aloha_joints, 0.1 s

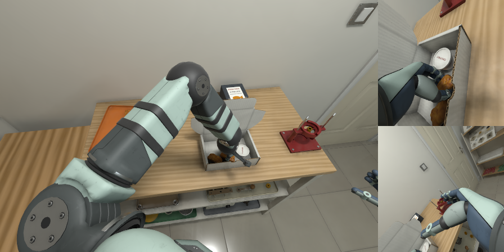R joints 138 97 20 133 -7 14 -13, 477 -232 285, 46 88 -9, 87 -47 -16, 81, tips 13 -10 103, 18 89 104, 3 90 105, -11 90 102. L joints 107 0 26 93 27 15 4, 524 94 21, -15 0 -99, -99 -4 15, 26, tips 12 -20 104, 17 -59 105, 3 -58 105, -11 -55 102. Torso joints 836. Base. Head 32 52. Camera 118 38 702, 52 33 -78, 54 -84 0
[1.862, 0.002, 0.453, 1.627, 0.479, 0.258, 0.061, 0.33, 0.012, -0.020, 0.104, 0.017, -0.059, 0.105, 0.003, -0.058, 0.105, -0.011, -0.055, 0.102, 2.406, 1.699, 0.350, 2.325, -0.129, 0.249, -0.229, 1.00, 0.013, -0.010, 0.103, 0.018, 0.089, 0.104, 0.003, 0.090, 0.105, -0.011, 0.090, 0.102, 0.836, 0.000, 0.000, 0.000, 0.567, 0.900]

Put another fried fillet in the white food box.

[1.860, 0.001, 0.453, 1.624, 0.479, 0.257, 0.061, 0.15, 0.011, -0.029, 0.102, 0.017, -0.054, 0.104, 0.003, -0.054, 0.104, -0.010, -0.053, 0.102, 2.406, 1.698, 0.350, 2.324, -0.130, 0.248, -0.229, 1.00, 0.013, -0.010, 0.103, 0.018, 0.089, 0.104, 0.003, 0.090, 0.105, -0.011, 0.090, 0.102, 0.836, 0.000, 0.000, 0.000, 0.566, 0.900]
